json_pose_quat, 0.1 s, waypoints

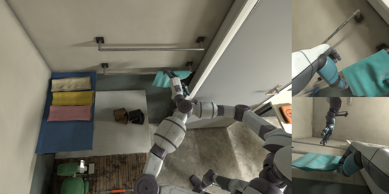R 772 -202 1135, 86 -19 47, -46 10 88, 0, tips 20 44 154, 27 62 154, 6 59 154. L 793 -55 1299, 68 -27 -68, -63 26 -73, 87, tips 21 -4 154, 30 -112 155, 5 -111 155. Base. Camera 474 547 2227, 31 -38 -87, -68 -73 8
{"right": {"position": [0.772, -0.202, 1.135], "rotation": [0.668, 0.401, 0.321, 0.539], "gripper": 0.000, "thumb": [0.020, 0.044, 0.154], "index": [0.027, 0.062, 0.154], "middle": [0.006, 0.059, 0.154]}, "left": {"position": [0.793, -0.055, 1.299], "rotation": [0.225, -0.510, 0.762, -0.330], "gripper": 0.087, "thumb": [0.021, -0.004, 0.154], "index": [0.030, -0.112, 0.155], "middle": [0.005, -0.111, 0.155]}, "base": [0.000, 0.000, 0.000]}

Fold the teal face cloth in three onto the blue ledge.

{"right": {"position": [0.769, -0.200, 1.136], "rotation": [0.669, 0.400, 0.320, 0.539], "thumb": [0.024, 0.074, 0.143], "index": [0.029, 0.042, 0.147], "middle": [0.007, 0.051, 0.150]}, "left": {"position": [0.792, -0.037, 1.277], "rotation": [0.280, -0.498, 0.721, -0.392], "gripper": 0.086, "index": [0.030, -0.111, 0.155], "middle": [0.006, -0.111, 0.155]}}
